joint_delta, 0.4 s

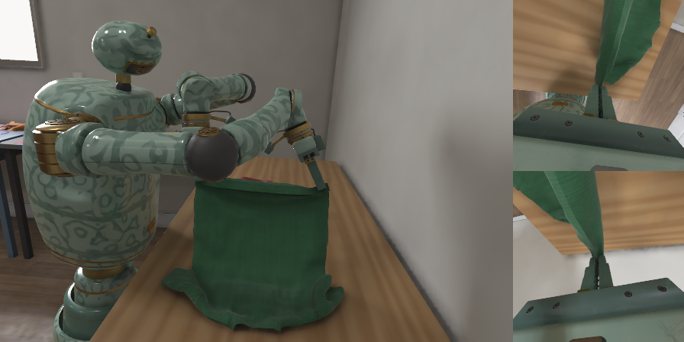R joints 104 17 -78 85 106 -124 -76, 622 -88 236, 46 -15 -87, 1 99 -16, 4. L joints 120 2 -83 113 132 -98 143, 322 -88 237, 8 -17 -98, -1 -98 17, 4. Torso joints 253. Base. Camera 505 -851 501, -5 95 -30, 100 7 5

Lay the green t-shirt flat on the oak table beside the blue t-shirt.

R474428482452453526515496 L453593480606444531497498 B500500500
